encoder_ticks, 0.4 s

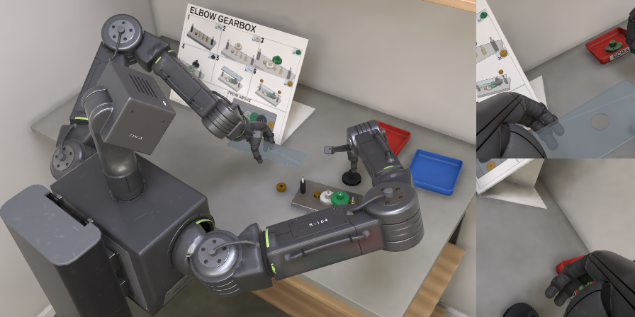R joints 107 45 -117 96 89 -37 19, 594 -157 915, 3 1 -100, 82 57 3, 27, tips 13 19 105, 20 59 105, 5 60 106, -8 34 55, -18 33 50. L joints 123 23 -119 126 66 -68 128, 460 20 953, 6 -22 -97, -97 -26 0, 36, tips 13 -11 104, 20 -64 105, 6 -56 105, -9 -36 47, -18 -35 43. Torso joints 643. Base. Camera -303 -671 1909, 51 52 -69, 66 -75 -8
3270,2561,720,3139,3056,1625,2261,27,13,19,105,20,59,105,5,60,106,-8,34,55,-18,33,50,3448,2315,698,3480,2795,1278,3508,36,13,-11,104,20,-64,105,6,-56,105,-9,-36,47,-18,-35,43,643,0,0,2048

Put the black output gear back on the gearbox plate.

3235,2545,714,3118,3045,1635,2261,15,13,25,105,20,52,105,5,52,106,-8,34,55,-18,33,50,3448,2315,698,3480,2795,1278,3508,21,13,-23,104,20,-59,104,5,-51,103,-9,-36,47,-18,-35,43,643,0,0,2048
